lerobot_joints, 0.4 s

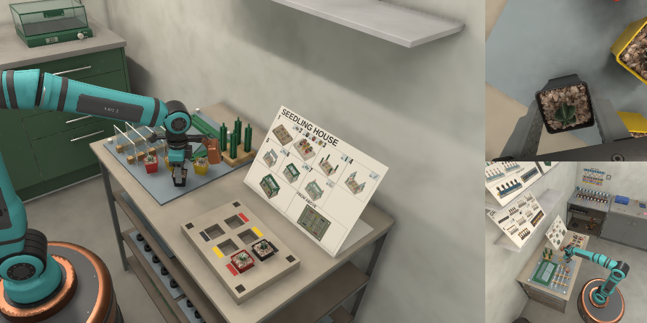R joints 26 -3 115 0 68 20, 547 -232 50, 0 0 -100, 72 70 0, 49. Base. Camera -60 -1062 865, 60 54 -60, 69 -72 4
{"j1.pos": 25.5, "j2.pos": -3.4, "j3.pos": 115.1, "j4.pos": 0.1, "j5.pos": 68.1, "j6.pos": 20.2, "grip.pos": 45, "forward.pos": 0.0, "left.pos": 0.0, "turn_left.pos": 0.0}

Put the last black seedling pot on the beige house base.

{"j1.pos": 26.6, "j2.pos": -3.8, "j3.pos": 112.9, "j4.pos": 0.2, "j5.pos": 70.8, "j6.pos": 20.9, "grip.pos": 36, "forward.pos": 0.0, "left.pos": 0.0, "turn_left.pos": 0.0}
